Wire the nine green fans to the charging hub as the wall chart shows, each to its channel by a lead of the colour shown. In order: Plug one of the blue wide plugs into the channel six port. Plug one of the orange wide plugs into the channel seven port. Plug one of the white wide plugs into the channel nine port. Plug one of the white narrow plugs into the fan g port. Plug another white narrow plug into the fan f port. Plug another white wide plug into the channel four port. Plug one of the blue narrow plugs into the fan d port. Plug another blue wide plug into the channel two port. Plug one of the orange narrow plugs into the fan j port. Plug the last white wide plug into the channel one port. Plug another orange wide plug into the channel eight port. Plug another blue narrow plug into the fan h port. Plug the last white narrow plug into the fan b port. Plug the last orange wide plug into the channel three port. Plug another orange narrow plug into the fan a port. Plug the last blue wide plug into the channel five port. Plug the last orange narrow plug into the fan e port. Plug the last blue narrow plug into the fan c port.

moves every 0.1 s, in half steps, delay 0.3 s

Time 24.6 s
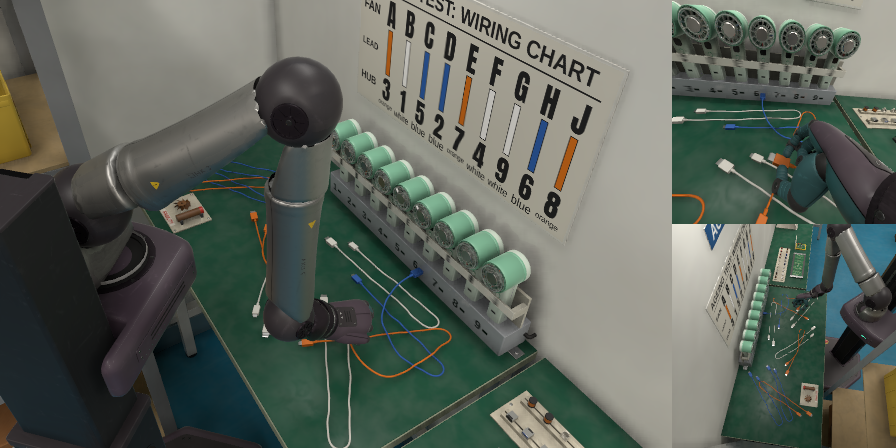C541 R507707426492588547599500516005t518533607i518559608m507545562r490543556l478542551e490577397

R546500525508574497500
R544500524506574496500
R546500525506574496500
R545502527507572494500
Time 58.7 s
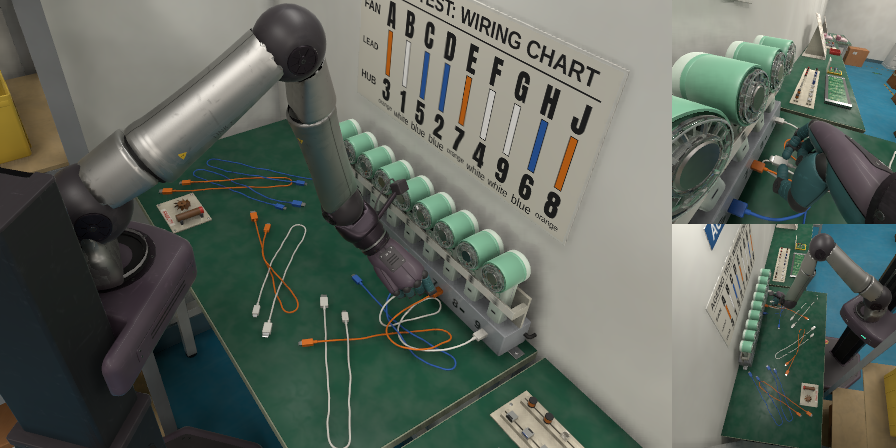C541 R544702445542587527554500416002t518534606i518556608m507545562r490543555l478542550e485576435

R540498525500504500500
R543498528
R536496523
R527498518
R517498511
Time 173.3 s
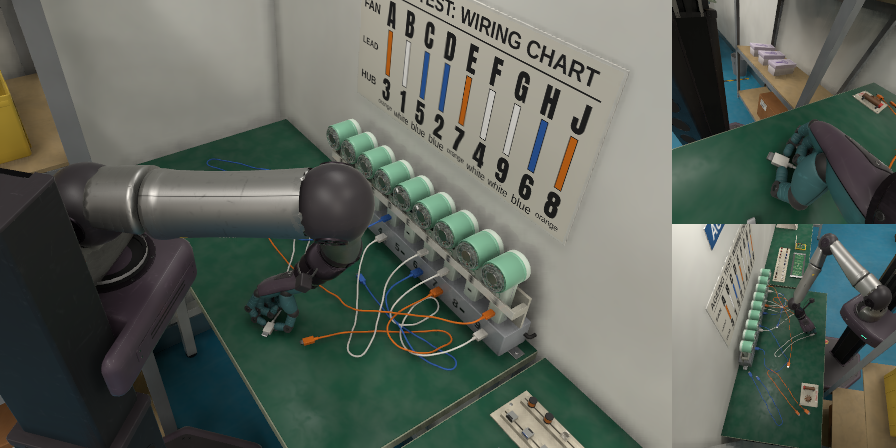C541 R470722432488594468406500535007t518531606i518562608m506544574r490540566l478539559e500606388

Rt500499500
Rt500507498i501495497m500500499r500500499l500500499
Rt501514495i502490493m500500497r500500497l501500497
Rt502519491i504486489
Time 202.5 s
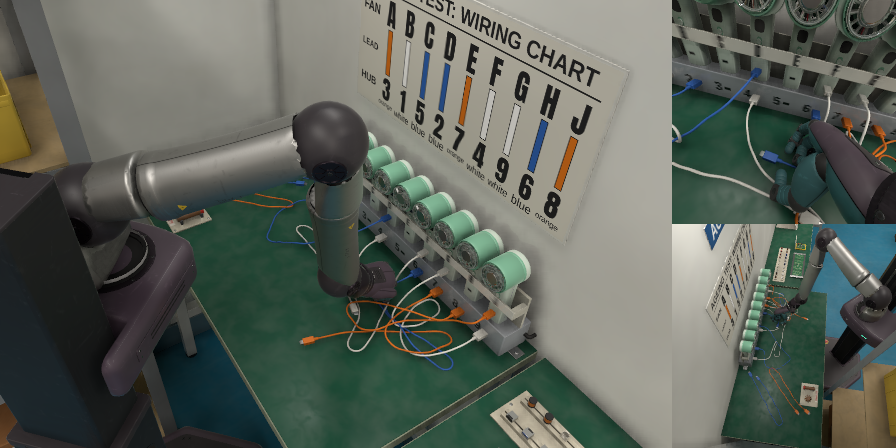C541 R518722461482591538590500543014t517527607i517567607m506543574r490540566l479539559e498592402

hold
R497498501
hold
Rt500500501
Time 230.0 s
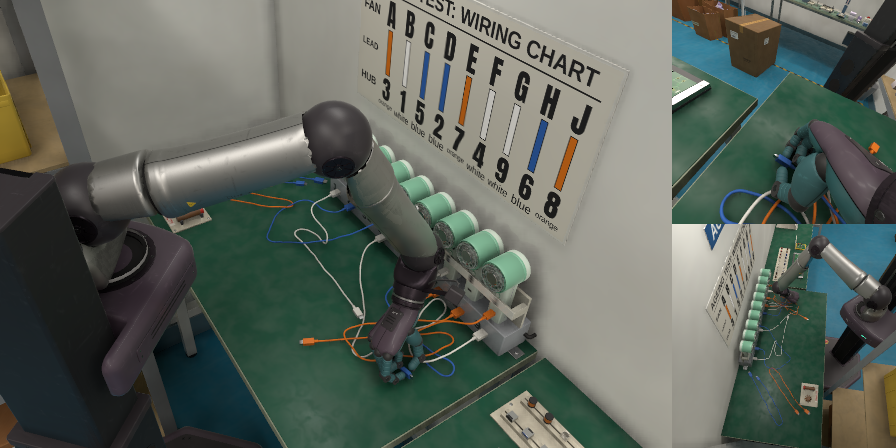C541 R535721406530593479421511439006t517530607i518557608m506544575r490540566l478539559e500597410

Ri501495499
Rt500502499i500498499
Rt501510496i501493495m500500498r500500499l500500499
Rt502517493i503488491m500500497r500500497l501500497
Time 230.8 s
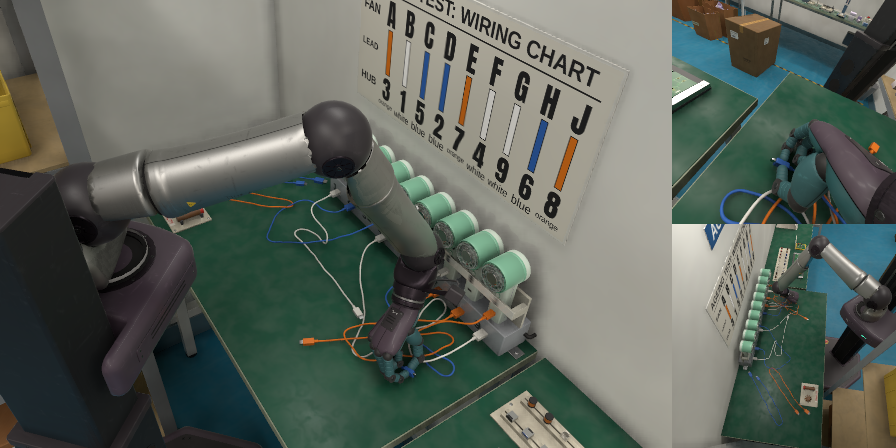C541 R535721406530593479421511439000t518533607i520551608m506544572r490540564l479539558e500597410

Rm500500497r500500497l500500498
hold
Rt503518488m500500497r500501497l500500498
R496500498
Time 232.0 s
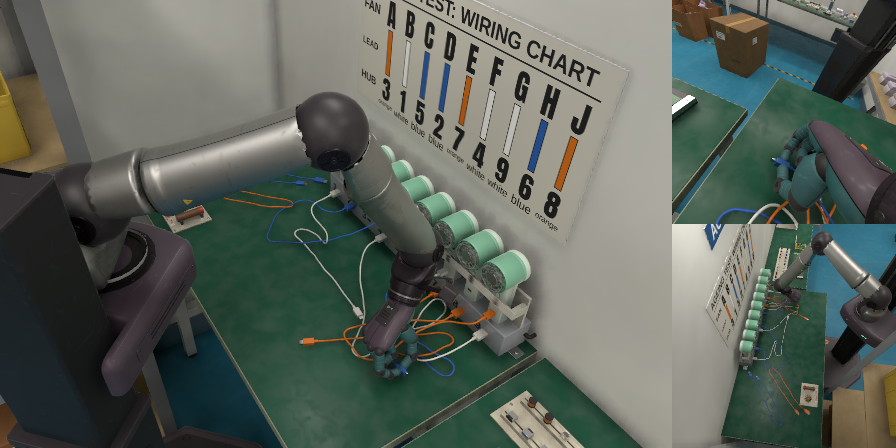C541 R530716404527593476415511449000t517534607i519552610m506544563r490542556l478541551e499593408

R459500490498556504500
R459498490500556504500e501514440
R459498490501556503500e497518417
R457498489501554503500e494516413
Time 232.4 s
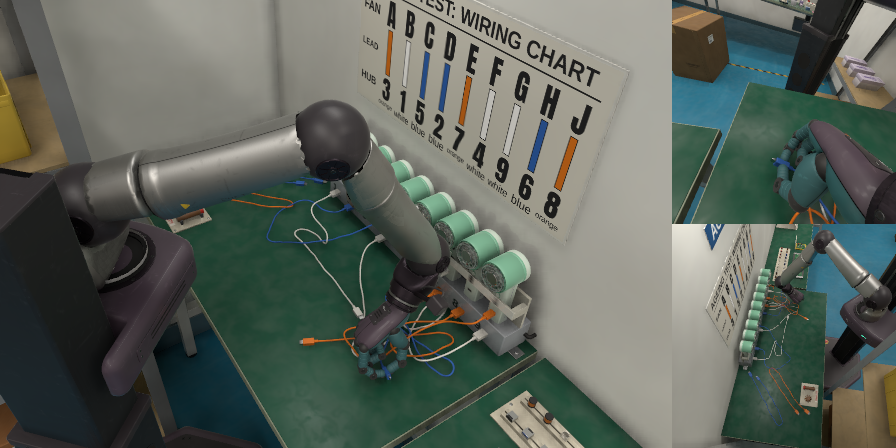C541 R523716402517593468403510476000t517534607i519552610m506545562r490543556l478542550e499594404

R459498490501554503500e493512428
R459500490501554503500e490504440
R461506490501554503500e489510437
R463514491501548503500e488520433
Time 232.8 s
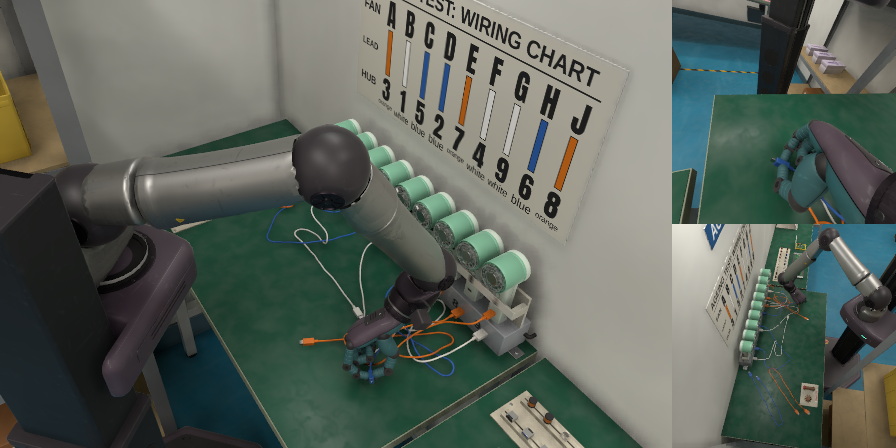C541 R516716400505594465401508508000t517534607i519552610m506545562r490543556l478542550e499596393

R473524493499534502500e493528448
R484530496e500528474
R494524500500508500500
Rt502514492i503485488
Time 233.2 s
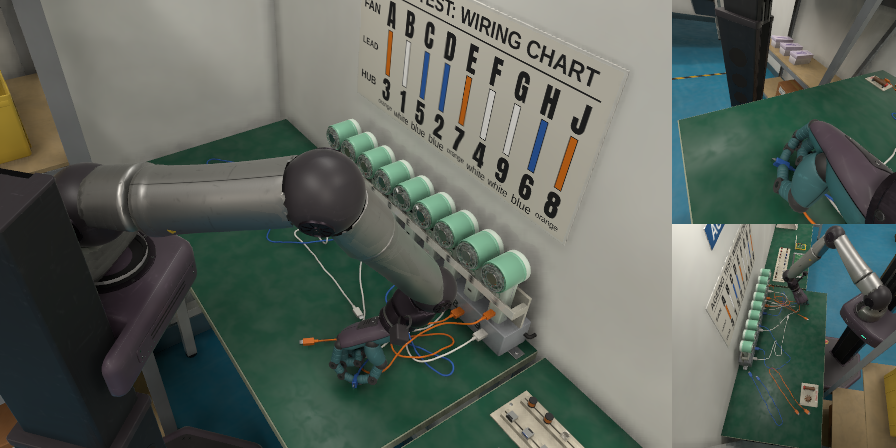C541 R510717399493594465407507536000t517534607i519552610m506545562r490543556l478542550e497598383

Rt501505498i501494497
Rt500499500i500501500
Rt500496500i500503501
Rt500494500i499505501
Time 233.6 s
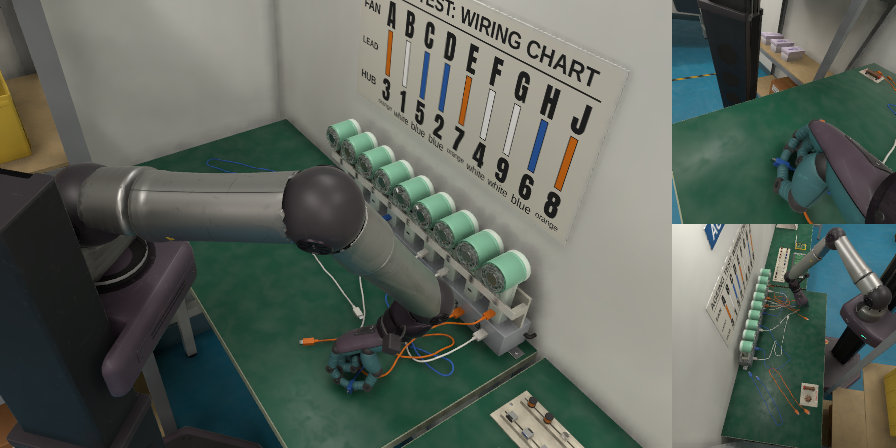C541 R509721399491594466409507541000t517534607i519552609m506545562r490543556l478542550e497601380

Rt499486499i498521498m500499505r500498504l500498504
Rt499490500i497517498m500499506l500499503
Rt500496499i499512498m500500506r500498507l501498506
Rt500502500i499502499m500500506l501499503
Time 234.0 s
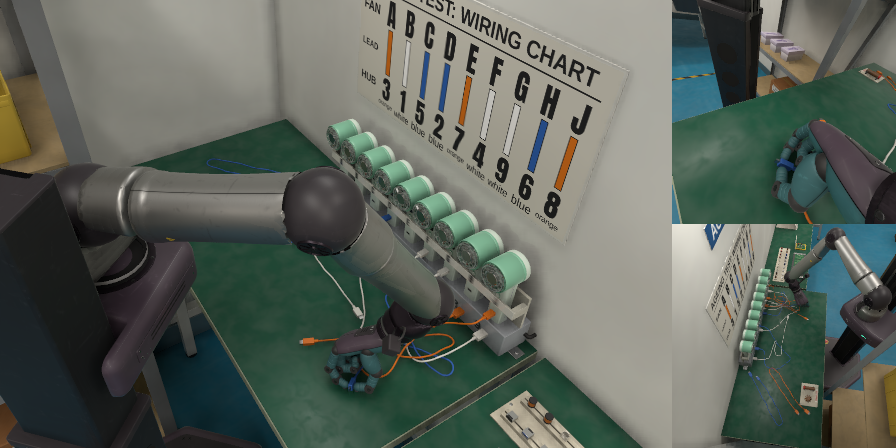C541 R509721399491594466409506541007t517529607i519556610m506545562r490543556l478542550e497602380

Rm500500506l500500502
Rr500500502l500500502
Ri500499500r500500502
R498498499r500500502
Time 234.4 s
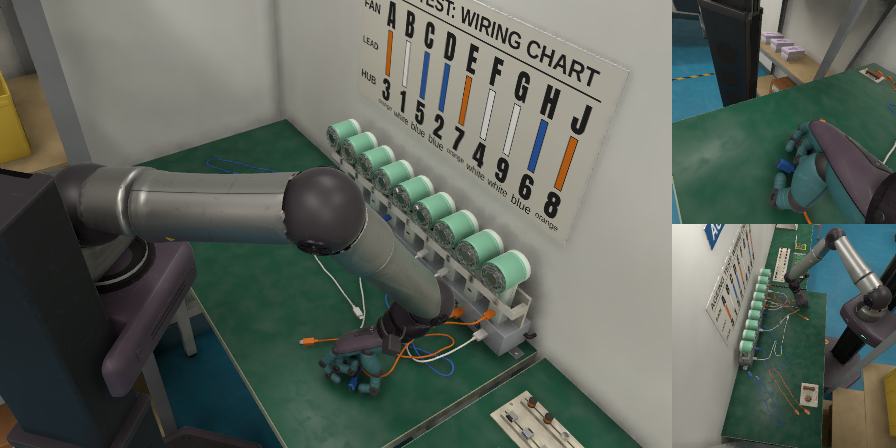C541 R509721399491594466409506541020t517523607i517571608m506544571r490541563l479539556e497602380

R498486499l500500502
R500472500t501503500i501497500r500499501l501500502
R510460508501496503500t501504498i501495498l501500501
R520456515504490506500t500503500i500498500
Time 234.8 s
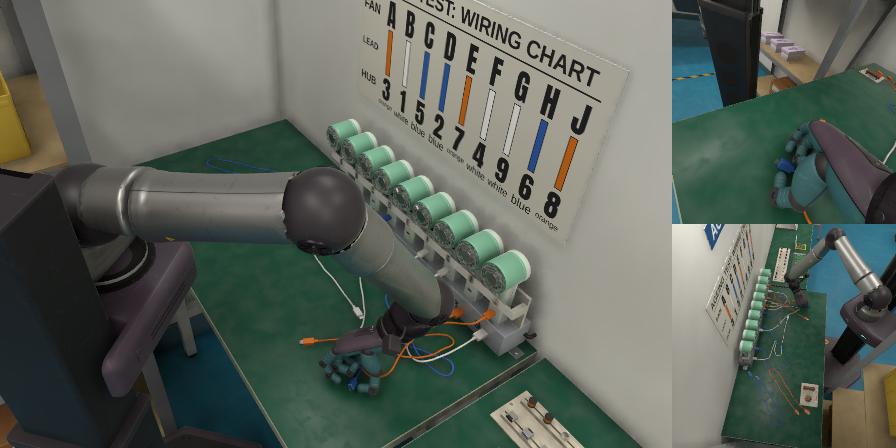C541 R509721399491594466409506541019t516524607i517570608m506544574r490541565l478539558e497601380

R528462520505488509500t500505498i500495498m500500499r500500499l500500499
R531470519504486510500t500500501i500501501m500500501r500500501l500499500
R522482515t500502499i500496499m500500499r500500499l500500499
Rt500498501i499502501m500500501r500500501l500500501
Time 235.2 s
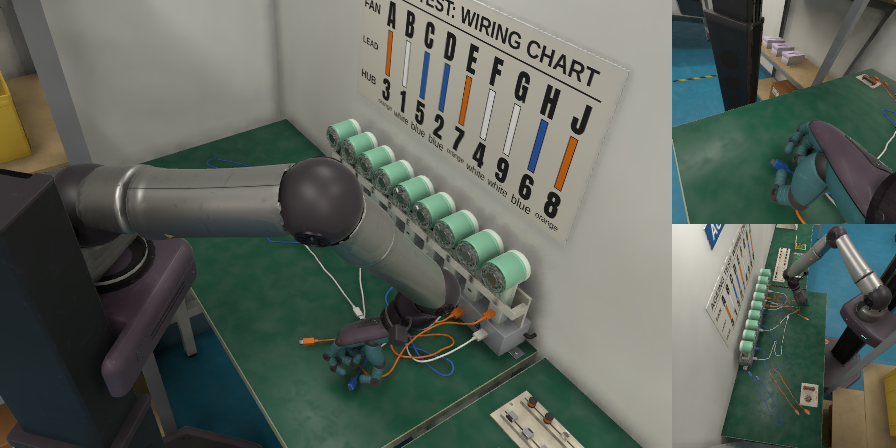C541 R510715400491594467408504538013t517527606i517567607m506544574r490540566l479539559e496599380

hold
hold
Ri500501500
hold
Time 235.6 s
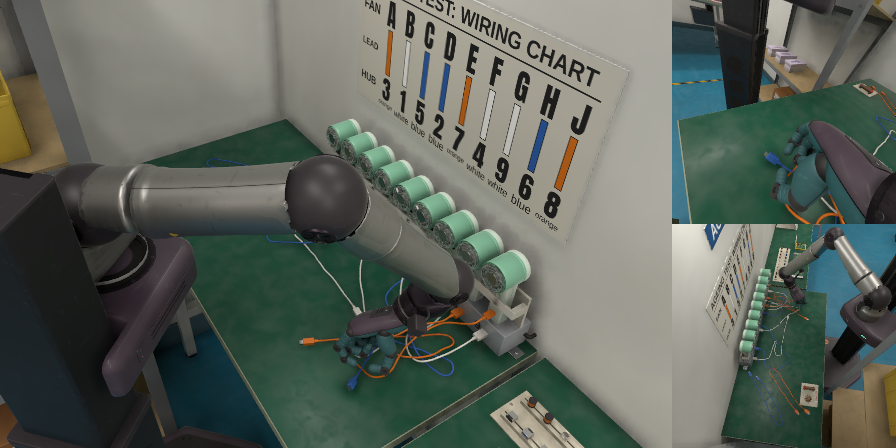C541 R514712402489594468406500534011t517528606i518565607m506544574r490540566l479539559e497600383

hold
hold
hold
hold
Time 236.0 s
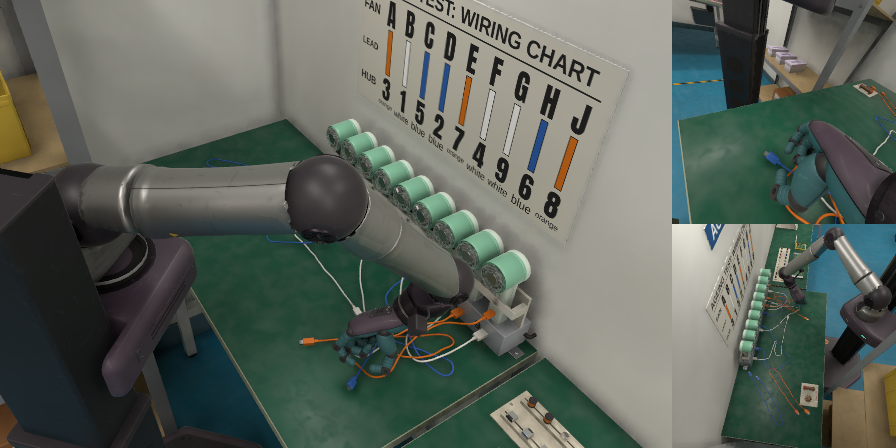C541 R514712402489594468406500534013t517527606i517567607m506544574r490540566l479539560e497600383

hold
hold
hold
hold
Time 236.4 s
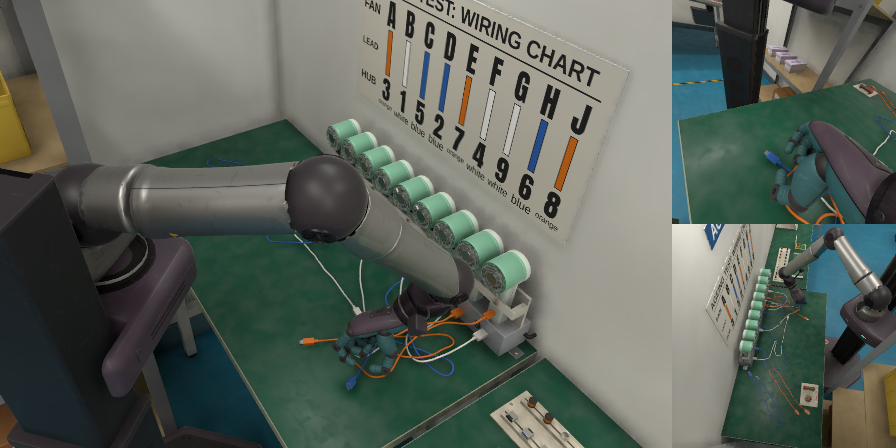C541 R514712402489594468406500534013t517527606i517567607m506544574r490540566l479539560e497600383

hold
hold
hold
hold
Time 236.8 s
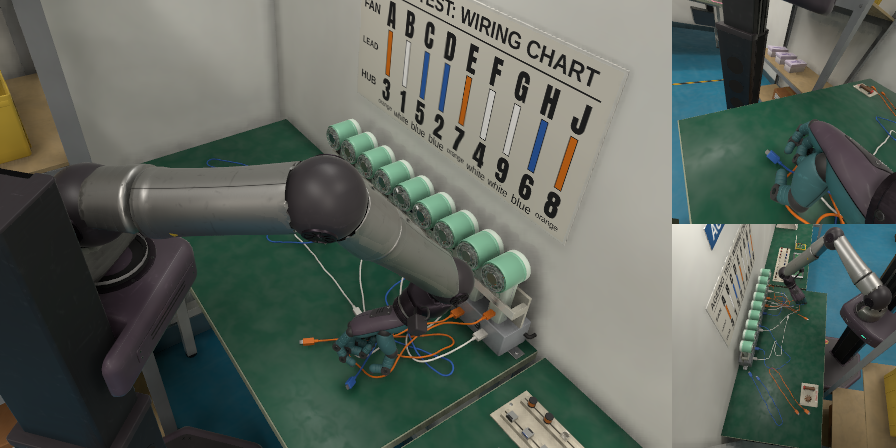C541 R514712402489594468406500534013t517527606i517567607m506544574r490540566l479539560e497600383

hold
hold
hold
hold
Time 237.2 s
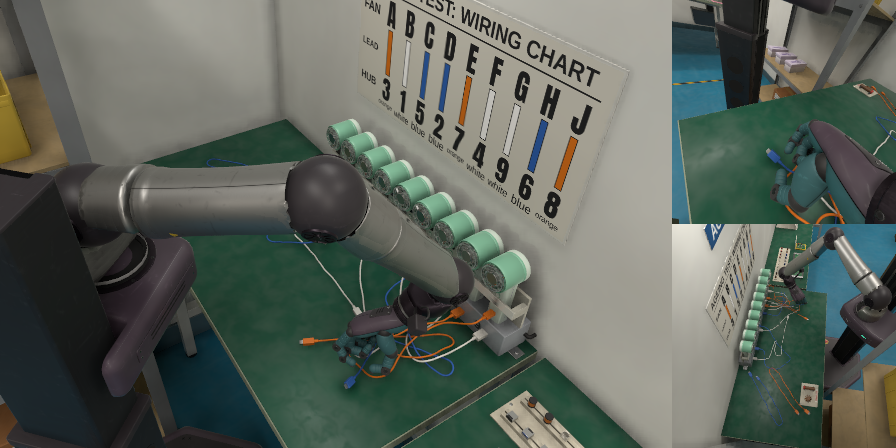C541 R514712402489594468406500534013t517527606i517567607m506544574r490540566l479539560e497600383

hold
hold
hold
hold
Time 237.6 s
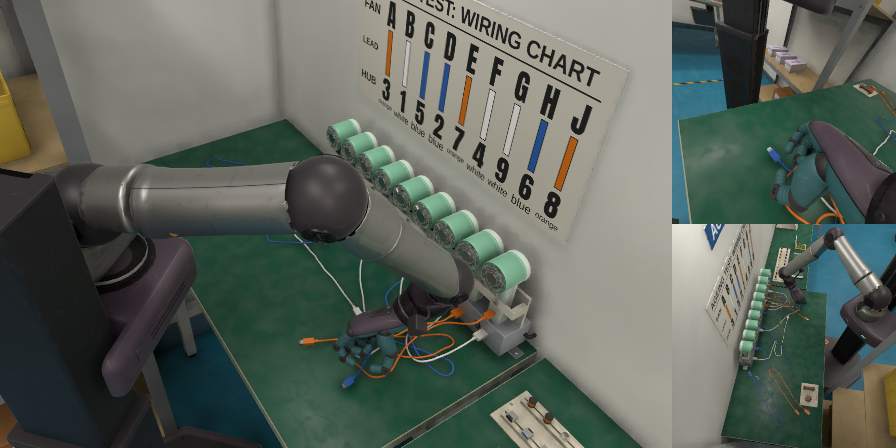C541 R514712402489594468406500534013t517527606i517567607m506544574r490540566l479539560e497600383

hold
hold
hold
hold
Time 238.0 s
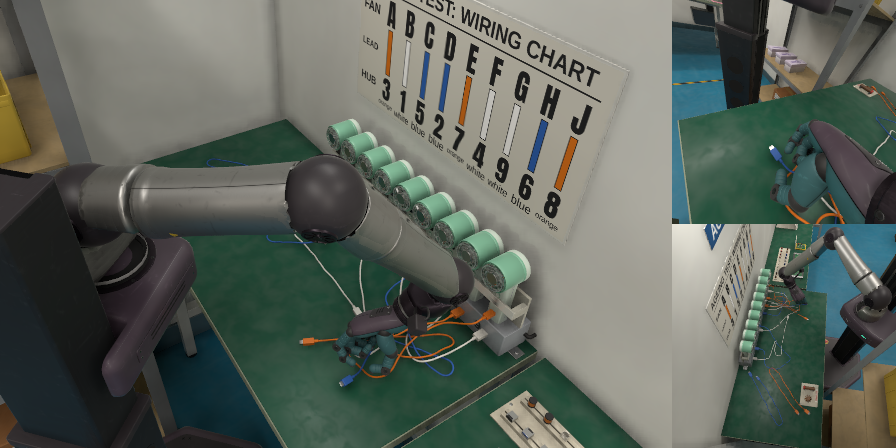C541 R514712402489594468406500534013t517527606i517567607m506544574r490540566l479539560e497600383

hold
hold
hold
hold
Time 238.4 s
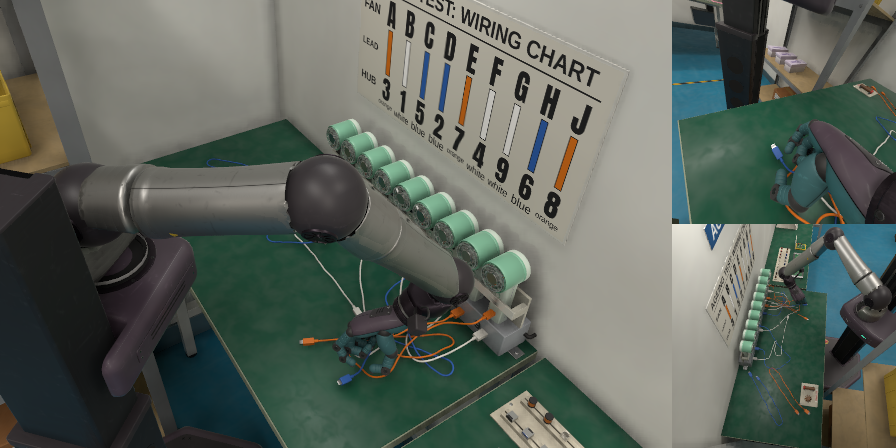C541 R514712402489594468406500534013t517527606i517567607m506544574r490540566l479539560e497600383

hold
hold
hold
hold
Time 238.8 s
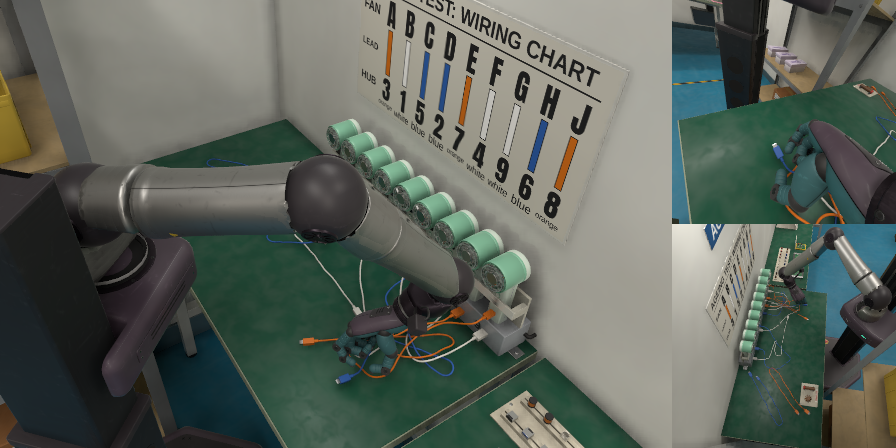C541 R514712402489594468406500534013t517527606i517567607m506544574r490540566l479539560e497600383

hold
hold
hold
hold
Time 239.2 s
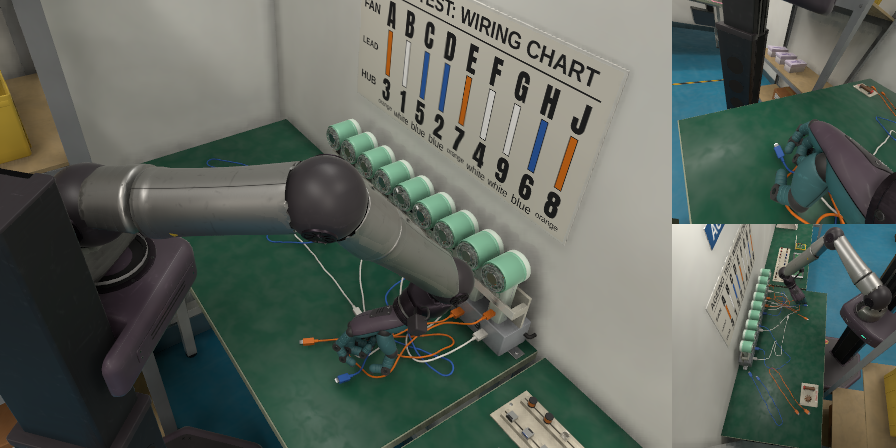C541 R514712402489594468406500534013t517527606i517567607m506544574r490540566l479539560e497600383

hold
hold
hold
hold
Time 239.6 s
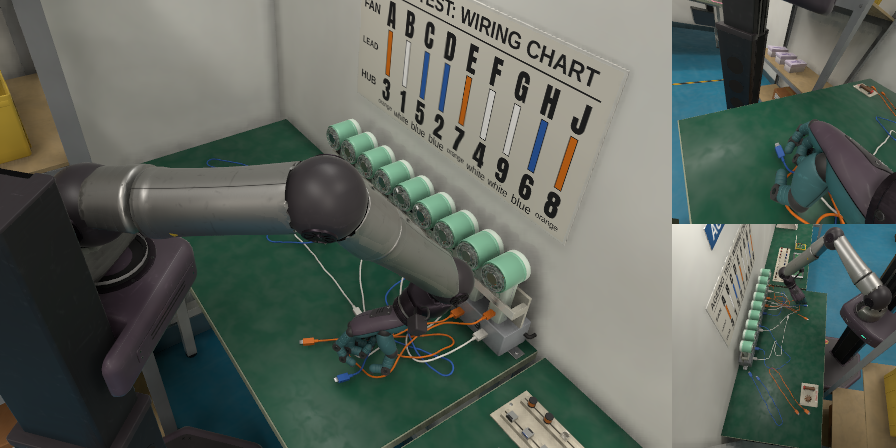C541 R514712402489594468406500534013t517527606i517567607m506544574r490540566l479539560e497600383

hold
hold
hold
hold
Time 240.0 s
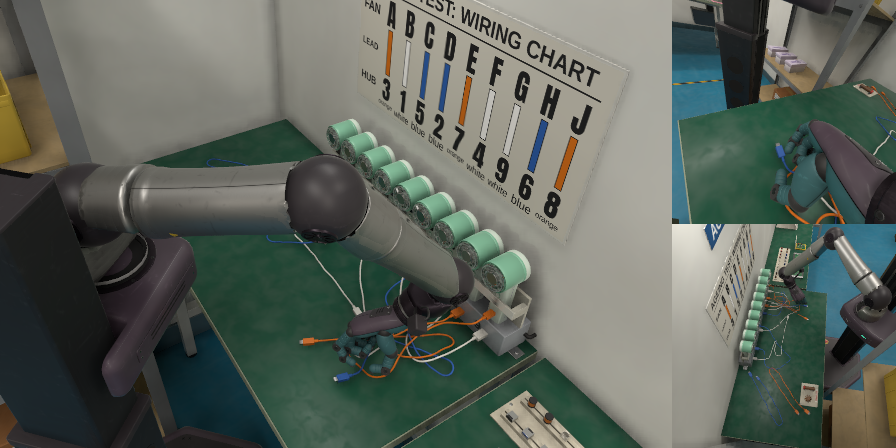C541 R514712402489594468406500534013t517527606i517567607m506544574r490540566l479539560e497600383

R496500500500510504500t500502500i500498500
R494502500500522506500t500504499i500497499m500500499r500500499l500500499
R490504498500536511500t500502500i500498500m499500500r500501500l501500500e495532459
R488506497501546513500t501504499i501496499m500500499r500500499l500500499e492542445
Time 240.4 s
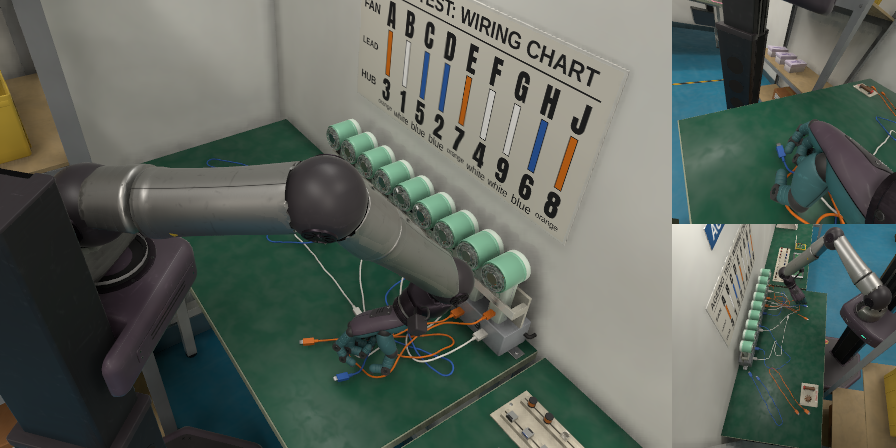C541 R514712402488594468406500534013t517527606i517567607m506544574r490540566l479539560e497600383

R484506498502552516500t500499500i500500501m500500501r500500501l501500500e489542442
R486506498503552514500t501503499i501496499m500500499r500500499l500500499e487534447
R486506498505552515500t500498501i500501501m500500501r500500501l500500501
R486506498505552515500e479536440
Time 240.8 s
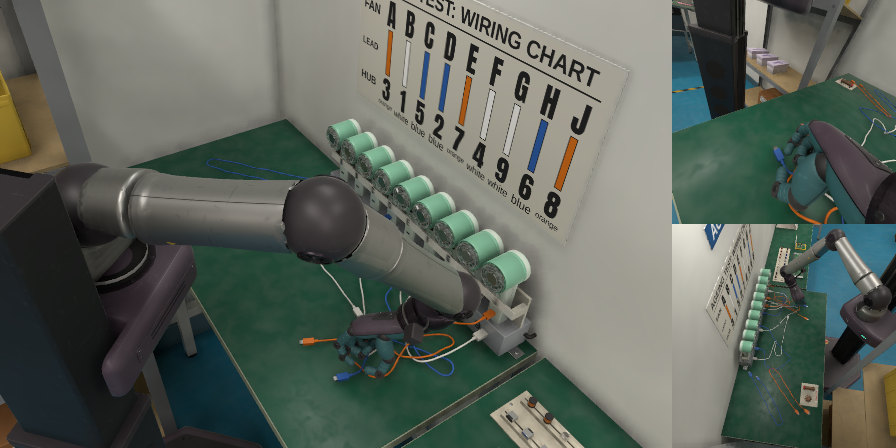C541 R512713402477593471415494552008t517531606i518563607m506544574r490540566l479539559e497604378

R484508498507554516500i499502501e469540427
R484508496507552514500t500499500e467536428
R486516497506546511500e472538441
R490524498505536509500e477536456
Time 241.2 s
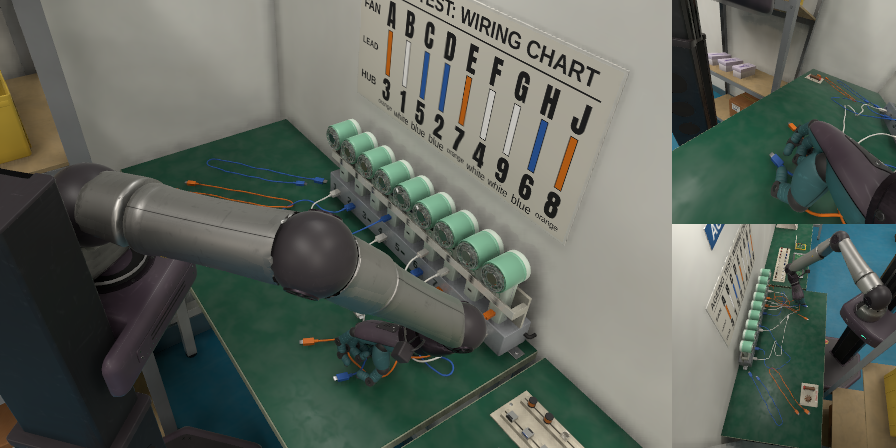C541 R509714403462591482434487574009t518530607i518564608m506543574r490540566l479539560e495609369

R494532500502522505500e488538476
R497532501e496534490
R497522501
Rt500505500i501495500
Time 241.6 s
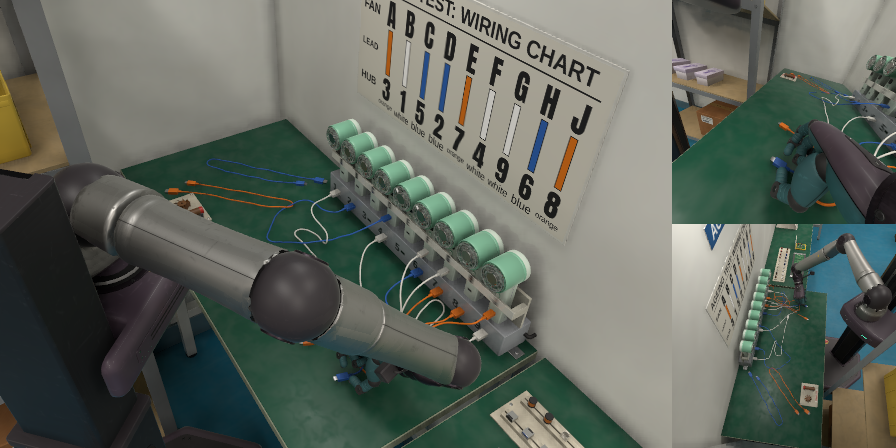C541 R507717403453588496455480587010t518529606i518564608m506544574r490540567l479539560e490615359

R497504501
Ri501495500
Rt500502500i500495500
R500502500t500501500i500495500
